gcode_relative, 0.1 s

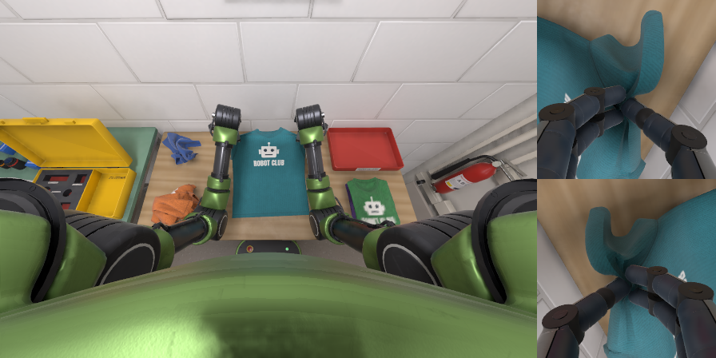R 593 -146 178, 10 0 -100, -96 25 -9, 0, tips 0 -5 145, 12 8 146, -12 8 146. L 590 150 179, 10 0 -100, 96 27 9, 0, tips 0 3 145, 12 -9 147, -12 -9 147. Base. Head 0 66. Camera 93 0 839, 40 0 -92, 0 -100 0

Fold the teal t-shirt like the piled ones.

T1 G91 G1 X-1.0 Y-0.3 Z17.0 A0.0 B-0.9 C-0.1 S0.0
T2 G91 G1 X-0.4 Y-0.9 Z17.1 A-0.1 B-1.0 C-0.2 S0.0
